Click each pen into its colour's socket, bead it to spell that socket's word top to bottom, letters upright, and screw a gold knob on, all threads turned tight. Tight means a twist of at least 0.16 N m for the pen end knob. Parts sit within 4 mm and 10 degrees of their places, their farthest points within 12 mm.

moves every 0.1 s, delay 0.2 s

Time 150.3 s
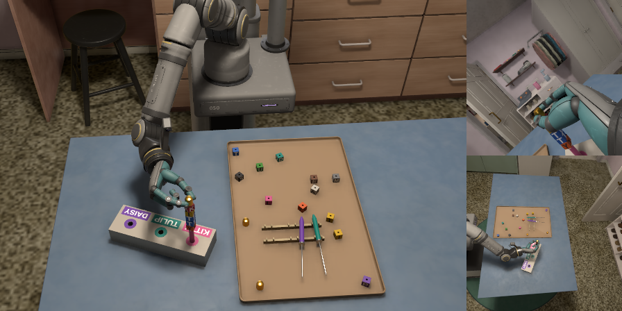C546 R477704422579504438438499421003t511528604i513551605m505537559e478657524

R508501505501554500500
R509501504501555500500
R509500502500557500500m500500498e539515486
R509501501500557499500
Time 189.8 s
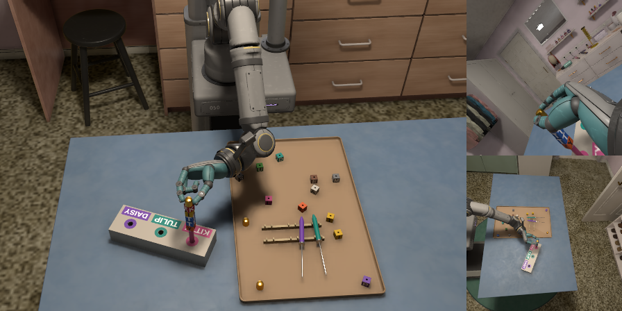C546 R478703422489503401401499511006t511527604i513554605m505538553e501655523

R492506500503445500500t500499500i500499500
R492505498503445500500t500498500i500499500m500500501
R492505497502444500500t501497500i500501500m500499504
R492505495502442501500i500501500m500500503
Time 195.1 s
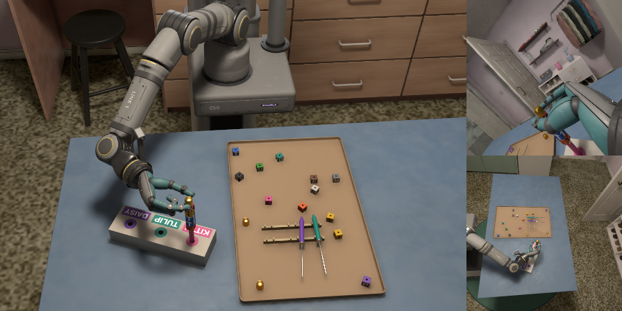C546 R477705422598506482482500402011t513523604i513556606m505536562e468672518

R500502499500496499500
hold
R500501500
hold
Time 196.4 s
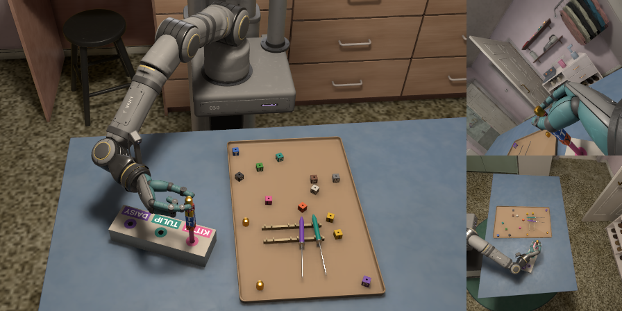C546 R477705421599504488488500401006t513526605i513553606m505536562e467676517

Rt500505500
Rt501510496i502487496m500500499
Rt502522490i504475490m500500497
Rt501511496i502488496m500500499
Rt500499501i499503501m500500501
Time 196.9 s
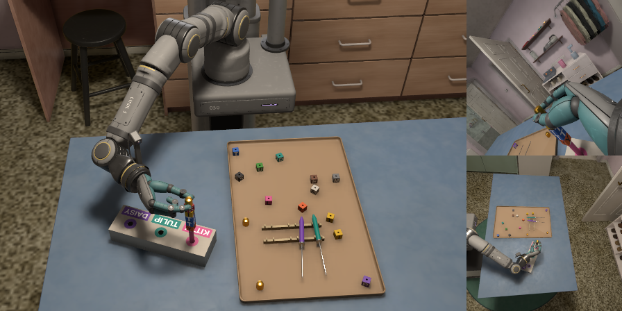C546 R477705421599504488488500401002t513530605i513554605m506536562e467676517

Rt500497501i498504500
Rt500497500i499504500
Rt500497500i499503500
Rt500497500i499504500
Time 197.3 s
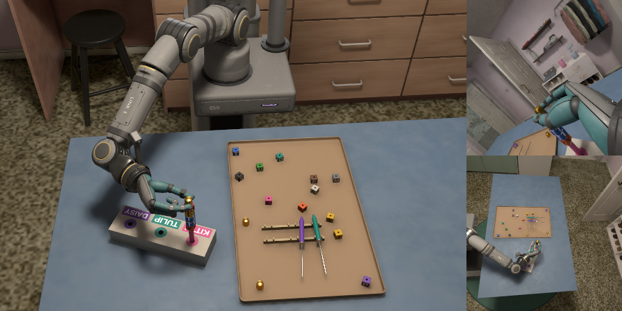C546 R477705421599504488488500401004t513529605i513555606m506536562e467676517

Rt500495500i500502500
Ri500499500
hold
Ri500498500
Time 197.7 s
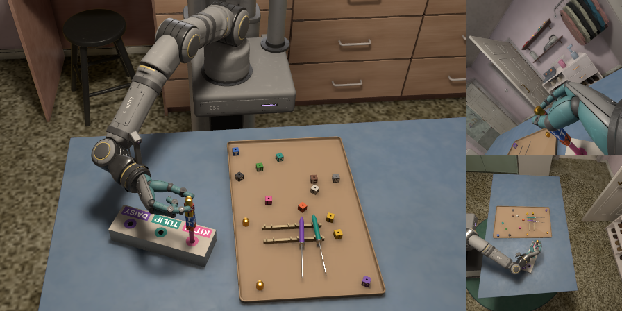C546 R477705421599504488488500401009t513526605i513559605m506536562e467676517

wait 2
Rt500506500i500495500
hold
Ri501494500
Rt500505500i500499500
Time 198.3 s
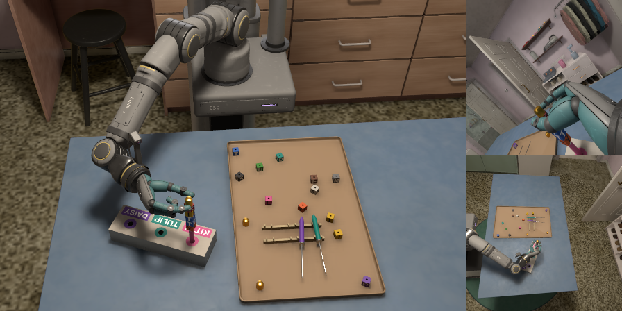C546 R477705421599504488488500401009t513524605i513555606m506536562e467676517

Rt500502499i500497499
Rt501513495i502485495m500500499
Rt502524489i505473488m500500497
Rt504532483i507466481
Rm500500497
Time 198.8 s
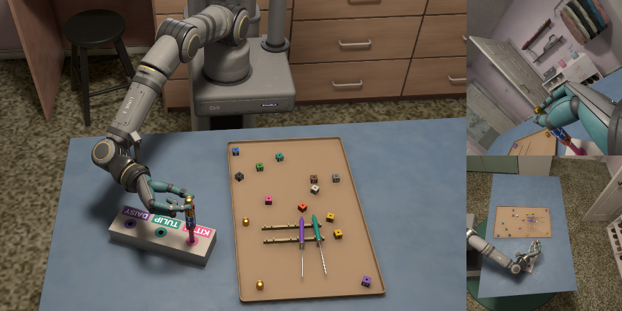C546 R477705421599504488488500401002t513530604i513552606m506536562e467676516

Rm500500497
Ri506470482
Rm500500497
hold
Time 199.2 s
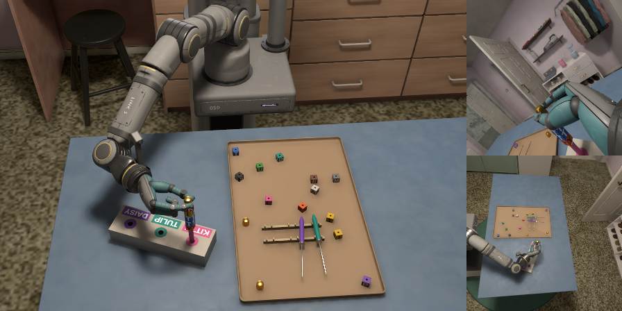C546 R478705421599504488488500401000t513532604i513549605m506537558e467676516

hold
R499501500m500500498
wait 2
Rm500501499
Rt504527486i506473485
Rt501513495i502487495
Rt500499500i501500500m500499501
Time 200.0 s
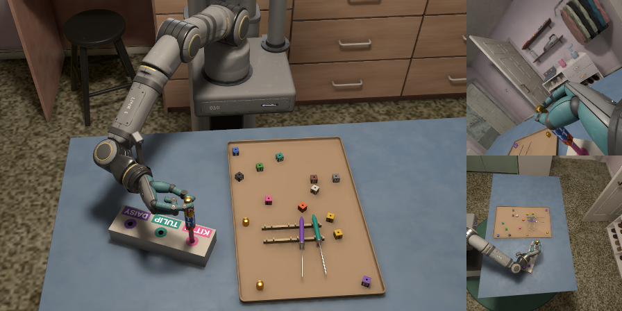C546 R478705421599504488488500401000t513532603i513549605m506538553e468676516

Rt500499500i500501500
Rt500499500i500501500
Rt500499500i500501500
Rt500497500i500503500
Rt500493500i500505500m500500503
Rm500500505
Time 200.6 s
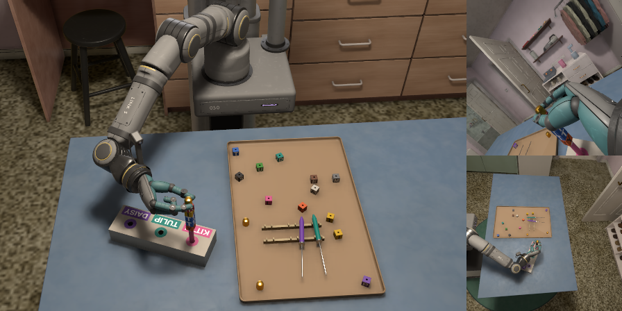C546 R478705421599504488488500401004t513529604i513553606m506536554e467676516

Rt500496500m500500505
Ri500499500m499500505
Ri499499500
hold
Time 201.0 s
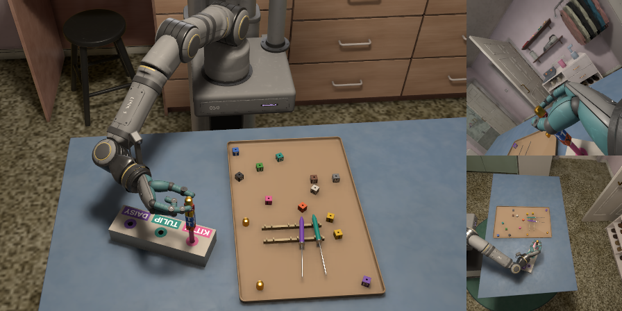C546 R478705421599504488488500401012t513523604i513557606m506536559e467676516

hold
hold
R500501501500504500500
R499500502500510500500
R499500503500516499500
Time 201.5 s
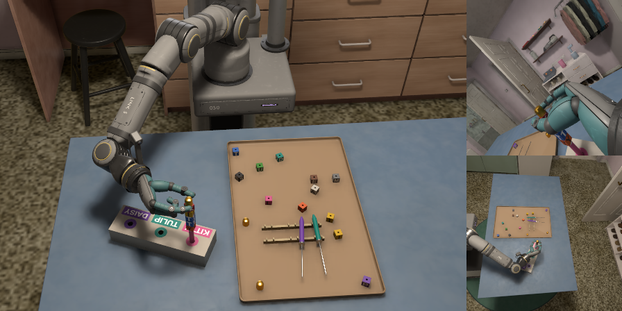C546 R478705421599504488488500401012t513522604i513557606m505536562e467676516

R499500503500519500500
R500501503500520500500
R501501503500520500500
R502502503500516500500
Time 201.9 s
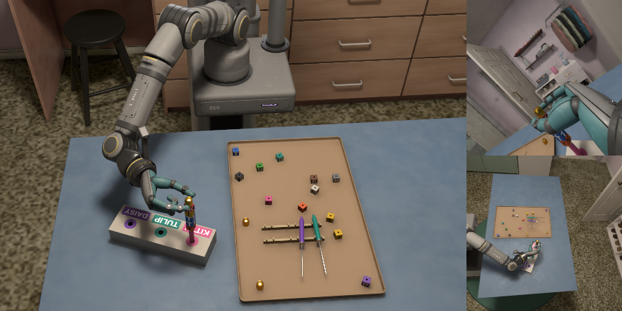C546 R477705421596503472472500404012t513522604i513557606m505536562e469669519

R501502502
hold
hold
hold
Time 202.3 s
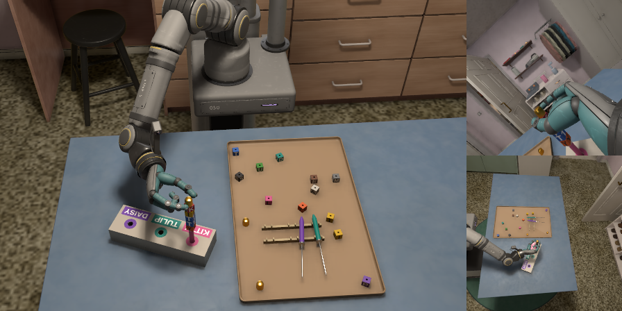C546 R477705422590503456456500410012t513522604i513557606m505536562e472661523

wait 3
Rt500504501i501494500
hold
Rt500504500i501494500
Rt500506500i500499500
Rt500506499
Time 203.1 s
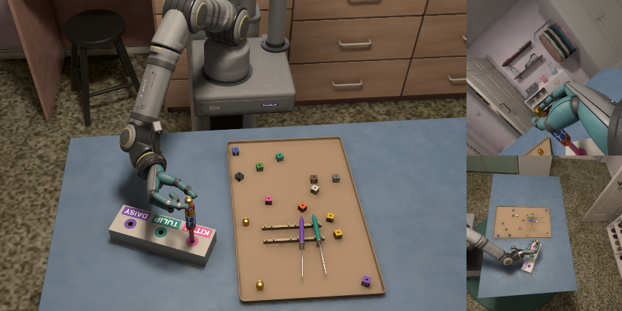C546 R477705422590503456456500410008t513525605i513553606m505536562e472661523

Rt500505500
Rt500506498i501489497
Rt502518492i504476490m500500498
Rt501509497i502488497m500500499
Rt500499500i500503500m500500501
